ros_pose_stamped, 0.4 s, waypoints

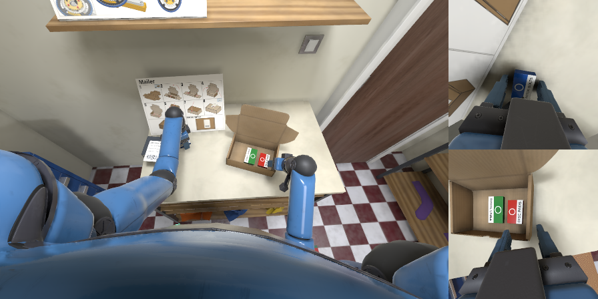R 464 -172 106, 42 15 -90, 6 -99 -14, 55. L 575 303 14, 0 0 -100, -79 -62 0, 63. Base. Head 8 60. Camera 103 22 825, 49 6 -87, 14 -99 1
right_pose: {position: {x: 0.4640, y: -0.1716, z: 0.1062}, orientation: {x: -0.974, y: -0.015, z: -0.216, w: 0.074}}
right_gripper: {position: 0.0549}
left_pose: {position: {x: 0.5752, y: 0.3029, z: 0.0137}, orientation: {x: 0.900, y: -0.437, z: -0.001, w: 0.000}}
left_gripper: {position: 0.0626}
base: {forward: 0.0000, left: 0.0000, turn_left: 0.000}
head: {pan: 0.138, tilt: 1.048}

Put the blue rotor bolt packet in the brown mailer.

right_pose: {position: {x: 0.4643, y: -0.1710, z: 0.1051}, orientation: {x: -0.974, y: -0.015, z: -0.216, w: 0.074}}
left_pose: {position: {x: 0.5749, y: 0.3031, z: 0.0130}, orientation: {x: 0.900, y: -0.437, z: -0.001, w: 0.001}}
left_gripper: {position: 0.0478}
base: {forward: 0.0000, left: 0.0005, turn_left: 0.000}
head: {pan: 0.137, tilt: 1.048}
